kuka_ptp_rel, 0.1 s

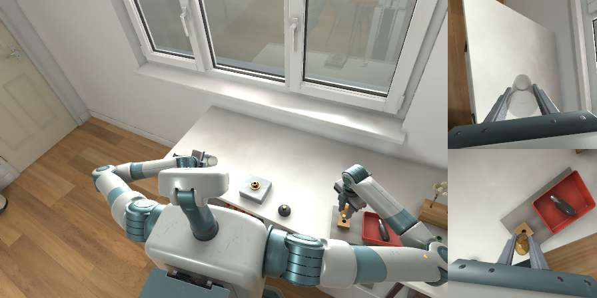R joints 35 60 -44 120 67 -98 -86, 474 -372 104, 0 0 -100, -72 -70 0, 31. L joints 52 61 -75 128 24 -71 155, 604 311 135, 67 1 -74, 74 -14 66, 58. Torso joints 748. Camera -223 -262 1260, 60 33 -73, 31 -93 -17

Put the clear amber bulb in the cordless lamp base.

R: PTP_REL {A1 3.18, A2 -2.13, A3 -2.30, A4 0.41, A5 0.66, A6 -1.44, A7 -1.55}
R: GRIP(25.1)
L: GRIP(49.8)
